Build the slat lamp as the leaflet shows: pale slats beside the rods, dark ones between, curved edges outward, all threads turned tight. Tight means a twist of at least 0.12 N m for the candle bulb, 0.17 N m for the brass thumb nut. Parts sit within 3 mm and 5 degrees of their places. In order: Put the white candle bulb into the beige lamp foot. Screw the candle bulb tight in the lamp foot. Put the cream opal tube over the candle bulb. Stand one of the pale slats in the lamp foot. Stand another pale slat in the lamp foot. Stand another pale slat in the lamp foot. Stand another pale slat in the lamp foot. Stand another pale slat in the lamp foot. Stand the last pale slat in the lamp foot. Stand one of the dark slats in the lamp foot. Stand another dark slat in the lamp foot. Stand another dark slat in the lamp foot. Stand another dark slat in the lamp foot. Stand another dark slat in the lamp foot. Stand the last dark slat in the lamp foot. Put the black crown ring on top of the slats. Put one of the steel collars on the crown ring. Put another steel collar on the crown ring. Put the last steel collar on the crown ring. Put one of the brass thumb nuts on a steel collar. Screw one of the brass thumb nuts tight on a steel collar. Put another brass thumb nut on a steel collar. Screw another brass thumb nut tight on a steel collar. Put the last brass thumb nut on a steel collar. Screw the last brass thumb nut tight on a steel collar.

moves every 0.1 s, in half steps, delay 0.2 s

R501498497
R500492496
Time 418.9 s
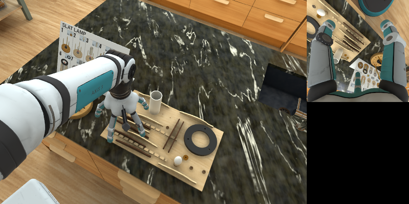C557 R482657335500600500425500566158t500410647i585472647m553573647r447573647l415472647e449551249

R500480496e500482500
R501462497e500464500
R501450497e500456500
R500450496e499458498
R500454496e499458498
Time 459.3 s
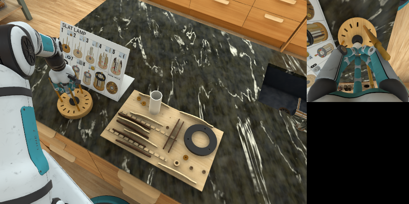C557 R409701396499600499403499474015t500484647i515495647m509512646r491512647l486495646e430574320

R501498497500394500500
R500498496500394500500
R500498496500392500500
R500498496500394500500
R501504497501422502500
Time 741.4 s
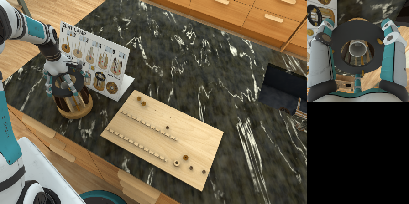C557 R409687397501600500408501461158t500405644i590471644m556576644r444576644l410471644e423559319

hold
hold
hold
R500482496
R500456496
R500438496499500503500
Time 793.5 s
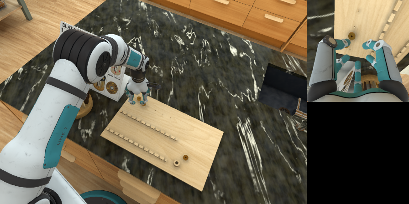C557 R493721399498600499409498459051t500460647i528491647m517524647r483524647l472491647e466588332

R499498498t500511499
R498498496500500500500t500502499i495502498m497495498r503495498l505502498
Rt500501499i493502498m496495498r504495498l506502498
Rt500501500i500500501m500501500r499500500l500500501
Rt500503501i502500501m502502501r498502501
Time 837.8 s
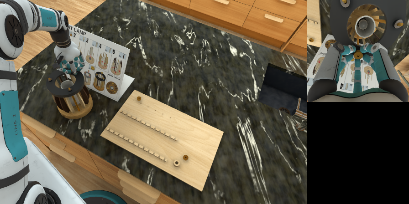C557 R417682411500600501455499589029t500478646i522493646m513519647r487518646l479493647e426565324

hold
R498496496500462500500
R498494496500424500500
R498494496500408500500
R500496496500408500500
R500498496500408500500
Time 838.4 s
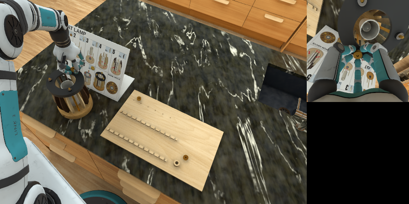C557 R416682411499600501420499561030t500478647i522493647m513519647r486518647l478493647e426565324

R501498497500408500500t500502500i498501500m499498500r501499500l501501500
R501496497500408500500t500505500i495502500m497496500r503496500l505502500
R501496497500414500500m497496500
R500498496500446500500t500505500i495502500m497495500r503496500l505502500
R500498496500480500500t500500499i499500500m497495500r503496500l505502500
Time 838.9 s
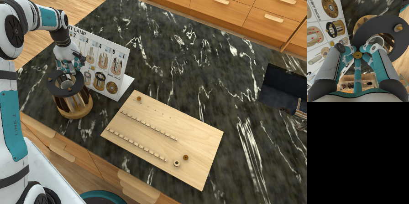C557 R416682411499600500401499488025t500480647i519494647m512517647r488517647l480494647e426565325

Rt500499500m498497500r501500500l501500500
Rt500505498i494501497m497496497r504495497l506502497
R501500497500508500500t500509496i488503494m495492494r507492494l510504494
R501500497500544500500i489503494
R500498496500582500500
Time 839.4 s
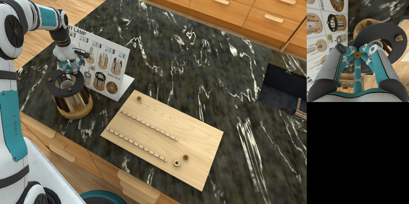C557 R416682411499600499403499474020t500482647i518495647m510514647r489514647l483494647e426565325

R500498496502600499500i489504495m493493495r505491495l511502495
R500498496502604499500t500508496i489505494m492493494r505490494l512501494
R500498496500606500500i488506494m491492494l513500494
R500498496500600500500i488506493r505489494l513500493
R500498496500576500500t500509495i487507492m490492493r505488493l515499492
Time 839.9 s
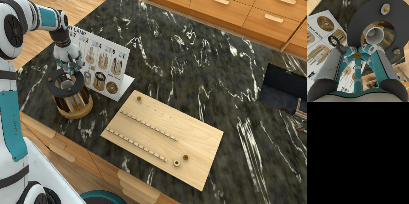C557 R416682411499600500418499558019t500482646i517494647m511513646r490515646l483496647e426565324

R500498496501550502500m489492493
R500498496501538502500i488507493l515497493
R500498496500498500500t500509496m488493494
hold
Ri488507493r504488494l515496493
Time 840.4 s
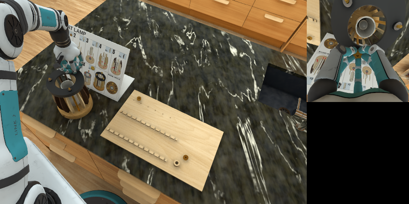C557 R416682411499600501447499585018t500483646i517494646m511512646r491514646l483496646e426565324

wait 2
Rt500508496i489506494m491493494r504489494l514500493
Rt500504498i495503497m495497497r502495497l507499497
Rt500499500i500499500m500501500r500501500l500499500
Ri501500500l500499500
Rt500499500i501500500m500501500r499500500l499499500
R501498497t500499500m500501500r499500500
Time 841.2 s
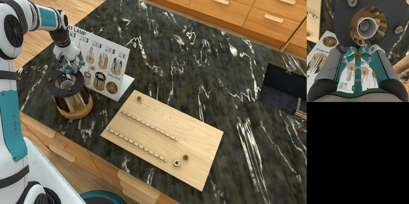C557 R416682411499600501444499583021t500481647i518494647m511514647r489516647l481496647e426565324

Rt500498500i502500500m501502500r499501500l499499500
Rt500496500i503499500m502503500r498503500l497498500
Rt500497500
Rm502503500r499502500
Rm501502500
hold
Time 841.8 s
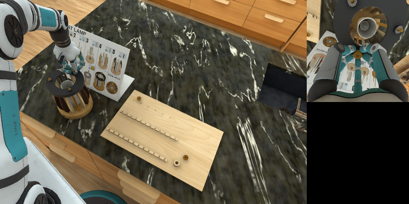C557 R416682411499600500444499583029t500477647i521493647m514517647r487519647l478494647e426565324

Ri501500500
Rr499500500
hold
Rt500501500i499500500m499500500r500499500l502500500
Rt500505500i495501500m497497500r503496500l505501500
Rm497496500l506501500
Rt500505500i495502500m497496500r503496500l506501500
Ri494502500m497495500r504495500l507502499
Rt500500499i499500500m496495500r501499500l502500499
Rt500504498i494501497m497496497r503496497l507502496
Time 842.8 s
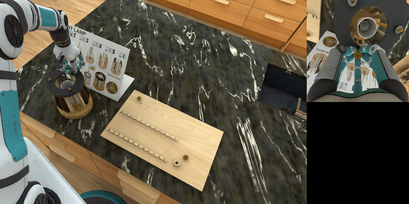C557 R416682411499600501444499583022t500481647i518494647m511515647r489515647l482494648e426565324

Rt500508496i490503493m494493494r506492494l511503493
Rt500510495i487504492m493491492r508490493l515505492
Ri488504493m493491494r507491494l514504493
Rt500508496i488503494
Rl513502493
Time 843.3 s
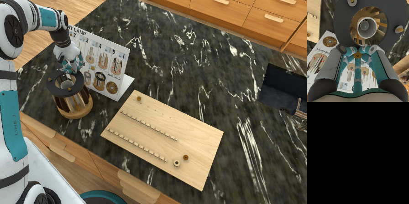C557 R416682411499600501444499583019t500483646i517495647m510514646r490514647l483495647e426565324

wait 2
R500496496500518500500
R500496496500540500500
R500496496500552500500t500509496i487503494m492491494r507490494l514502493
R500496496502556499500t500509495i487505493m490491493r506488493l515501492
R500496496502556499500m488492492r504487493
R498496496500556500500i488508492m486493492l515499493
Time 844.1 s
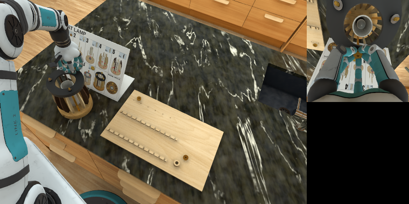C557 R417682411500600501476499597019t500483647i516492647m514512647r493515646l483497647e426565324

R501498497500488500500t500510495i489509493m485494492r501485493l515498493
Ri492511494m485495493l516496493
R503496496
hold
Rr502484492
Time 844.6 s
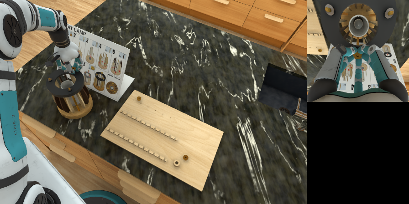C557 R416682411500600501480499598019t500483646i514493646m512512646r491516647l483495647e426565324

Rt500507497i494505496m492495496r503490495l512500495
Rt500502499i498502499m497499499r500497499l503500499
Rt500499500i501500500m500501500r500501500l499500500
Rm500501500
Rt500499500i501500500r499500500
Rm500501499l499500499
Rt500497499i503499499m501503499r497502499l497499499
Rt500496499i503499499m501504499l496499500
Ri504499499r498503500
Rt500499500i502500500m500501500r498502500l497499500
Ri502501501m499501501r498500501l499499500
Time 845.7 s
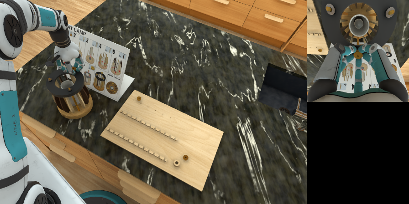C557 R417682411500600501481499598028t500478646i519492646m515517646r489519646l479494647e426565324

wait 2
Rl501500500
hold
R500490496t500499501i501500500m500501500r499500500
R500456496l500499500
R504422494t500499500
R523404484500504500500
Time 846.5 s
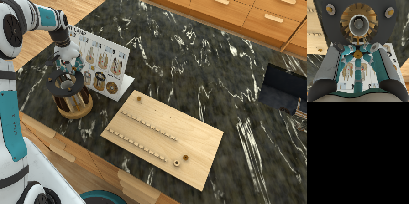C557 R416679411500600501481499598031t500477647i522492647m514519647r486519647l478493647e426563323

R547410470500506500500
R576442451500510500500
R596474438500512500500
R607492433498514501500
R607496433498516501500
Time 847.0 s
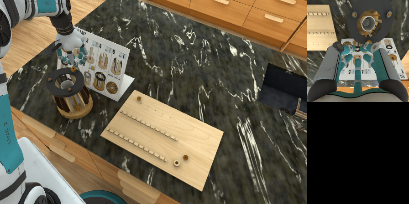C557 R432661402500600501487499599032t500476646i522492647m514519647r486519647l478492647e433551310

R606498431499520498500
R606498431499520498500
R606498431499520498500
R606498431499522498500
R606498431499522498500
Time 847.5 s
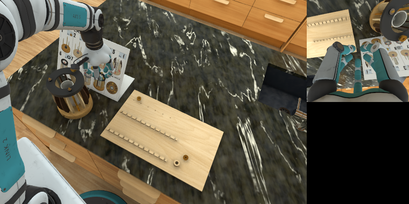C557 R458661386500600501503499600032t500476646i522492647m514519647r486519647l478492647e441545300

R607498433500522500500
R607498433500522500500
R606498431499524498500
R606498431497524499500
R606498431497522499500
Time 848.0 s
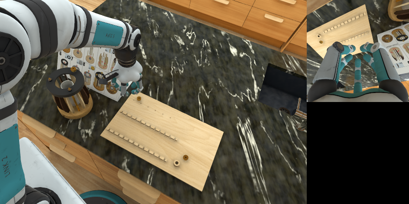C557 R489661366500600501526499597032t500476646i522492647m514519647r486519647l478492647e451541290

R607498433499522498500
R607498433499520498500
R607498433500520500500
R606500431500518500500
R606498431499518498500
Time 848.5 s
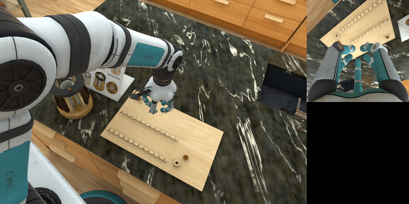C557 R518661348499600501545500590032t500476646i522492647m514519647r486519647l478492647e460542285

R606502431499516498500
R604512435499514498500
R595530439499512498500
R571566455
R544600471
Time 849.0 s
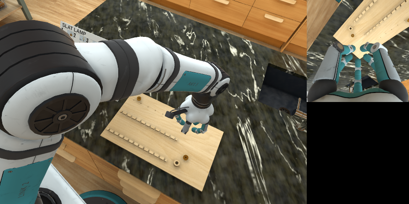C557 R546664331499600500557500582032t500476646i522492647m514519647r486519647l478492647e474547283

R516618487
R501622497
R496624500
R496624500
R496624500
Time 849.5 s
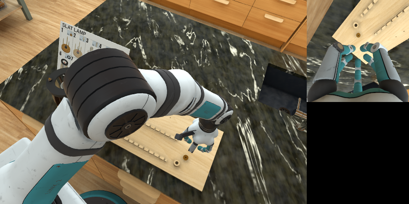C557 R552695327500600500557500582032t500476646i522492647m514519647r486519647l478492647e489561290

R497618499
R497600499
R496576497
R496540497
hold
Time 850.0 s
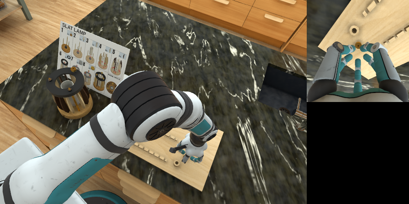C557 R552724327500600500557500582032t500476646i522492647m514519647r486519647l478492647e500579296

hold
hold
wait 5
R498498501
hold
hold
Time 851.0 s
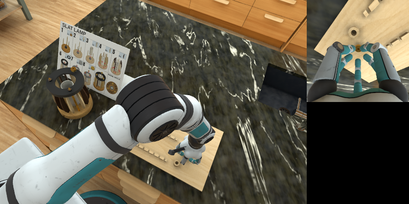C557 R552725327500600500557500582032t500476646i522492647m514519647r486519647l478492647e501579296

R499500498
R497510499
R498520501
R498524501
R498524501
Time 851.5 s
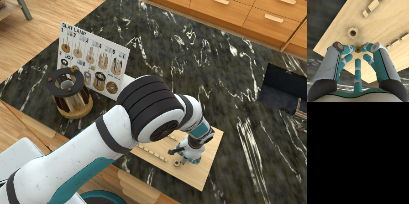C557 R552727327500600500557500582032t500476646i522492647m514519647r486519647l478492647e501581297

R497522499
R499518498
R498512496
R499506498
hold
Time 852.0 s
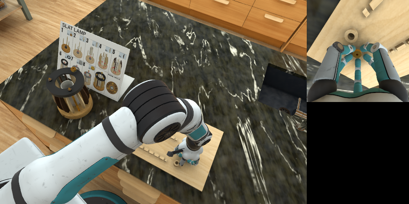C557 R552733328500600500557500582032t500476646i522492647m514519647r486519647l478492647e503586298

hold
Rt500501500i499501500m499498500r501498500l502501500
Rt500505500i495502500m497496500r503495500l505502500
Rm497496500l505502500
Rt500505500i495502500m497496500r504495500l506502500
Rt500505500i495502499m496495499r504495499l506502499
Rt500503500i499500499m499499499r504495499l501500499
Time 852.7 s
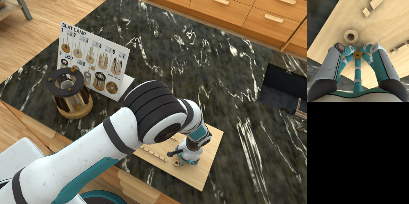C557 R552733328500600500557500582024t500480646i519494647m512516647r488516647l481494647e503586298

Rt500502498i495502497m497496497r503496497l506502497
Rt500505496i490503494m494492494r506492494l510503494
Rt500507496i488504494m492490494r507490493l513504493
R499496498m493491495r507491494
R499490498i489503495m493492495l511504494
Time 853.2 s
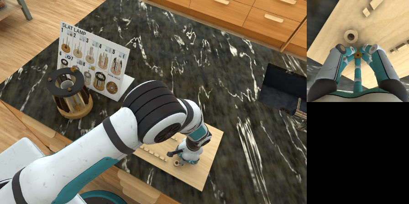C557 R552734328500600500557500582019t500482646i518494646m511514646r490513647l483494647e503586298

R499480498
R499474498
R499468498
R499468498
R499474498
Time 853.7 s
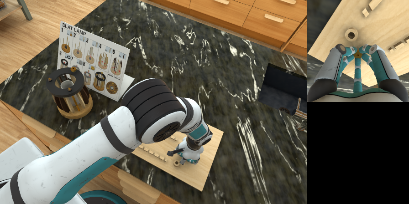C557 R552730328500600500557500582019t500482646i517494646m511514646r490513647l483494647e502582297

R499484498
R499490498
hold
hold
hold
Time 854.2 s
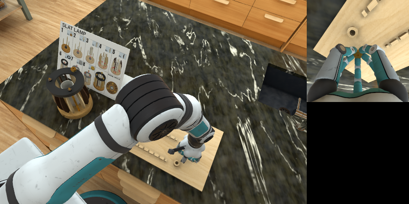C557 R552725328500600500557500582019t500482646i517494646m511514646r490513647l483494647e500579297

R479466508
R457434517
R442408522500498500500
R434400524500494500500
R433396527500476500500
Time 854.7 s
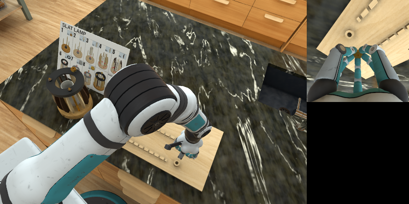C557 R546716330500600500557500582019t500482646i517494646m511514646r490513647l483494647e496573297

R429402529499456503500
R418414532499440503500t500507496i489502494l512503494
R407428538499432503500
R395448541501424502500
R390466544501418502500
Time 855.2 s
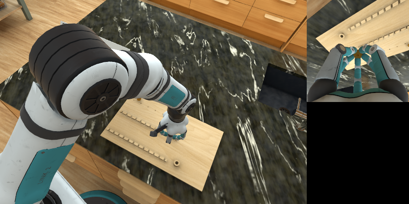C557 R526691339500600500525500597019t500482646i517494646m511514646r490513647l483494647e477554294

R386478546500412500500
R389482547500410500500
R392484543499408503500
R395484541499408503500
R397484540501408502500
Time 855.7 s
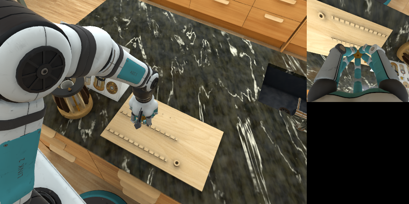C557 R493683353500600500441501581019t500482646i517494646m511514646r490513647l483494647e457545294

R400484541501408502500
R401484539501408502500
R401484539501408502500
R400484541501410502500
R400484541501410502500
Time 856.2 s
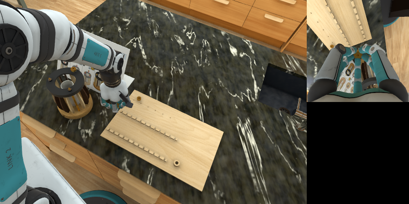C557 R466679365500600500400500507019t500482646i517494646m511514646r490513647l483494647e445543296

R397484540499408503500
R394482542501408502500
R392482543501410502500
R388482545501412502500i489501495
R386482546501416502500
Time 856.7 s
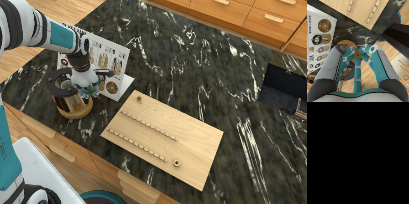C557 R437675377500600500429500429019t500482646i517494646m511514646r490513647l483494647e435545301

R388482545501420502500
R392484543500430500500
R397486540500440500500
R410490534501454502500
R425494529501466502500
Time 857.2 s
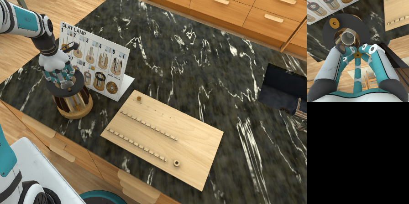C557 R410671389501600499486500401019t500482646i517494646m511514646r490513647l483494647e426549306

R442502522501480502500
R456506515501490502500
R477504507
hold
hold
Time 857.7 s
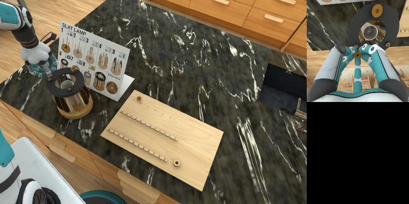C557 R393672396501600500510499400019t500482646i517494646m511514646r490513647l483494647e418555312

hold
hold
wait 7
R502498495
hold
hold
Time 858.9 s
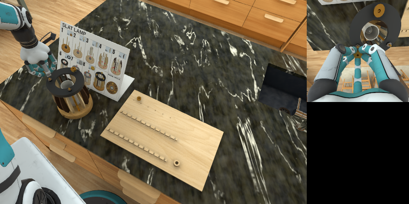C557 R393672396500600500509500400019t500482646i517494646m511514646r490513647l483494647e417555313

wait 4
R499506498
R497514499
R499520498
R501520497
R501516497
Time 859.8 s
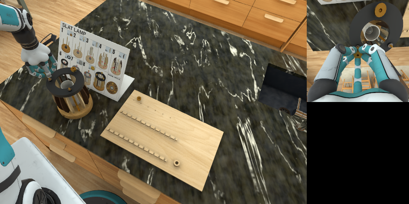C557 R393675396500600500509500400019t500482646i517494646m511514646r490513647l483494647e417556314

R500510496
R500508496i489502494m493493495r506492494l512502494
R500508496
R501506497
R501506497
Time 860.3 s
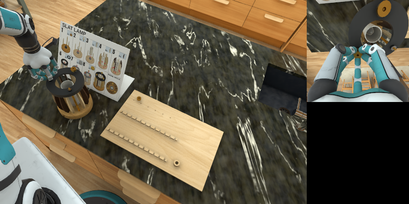C557 R393679396500600500509500400019t500482646i517494646m511514646r490513646l483494647e417557315

R501504497
R501502497
hold
hold
hold
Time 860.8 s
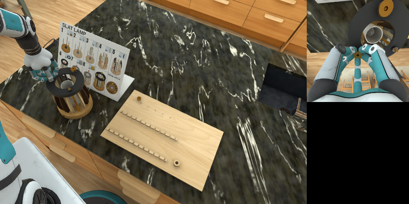C557 R393680396500600500509500400019t500482646i517494646m510514646r490513646l483493647e416558316

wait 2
R501500497
R501502497500508500500
R501502497500544500500r506492496l512504494
R499500498500584500500
R499498498500604500500
R500496500500606500500
R502496499502606499500
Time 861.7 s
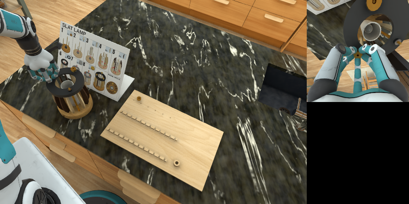C557 R393681396500600499468499405019t500482646i517494646m511514646r490513647l483494647e416559317

R502496499502608499500
R502496499500608500500
R502496499500606500500
R502496499502606499500
R502496499502608499500
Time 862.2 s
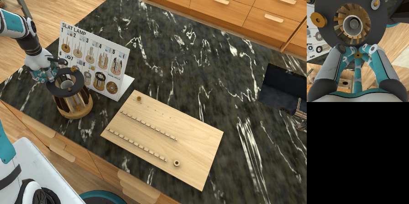C557 R393681396500600499406500466019t500482646i517494646m511514646r490514647l483495647e416559317

R502496499500608500500
R502496499500606500500
R502496499500606500500
R501496497500608500500
R503496496502608499500
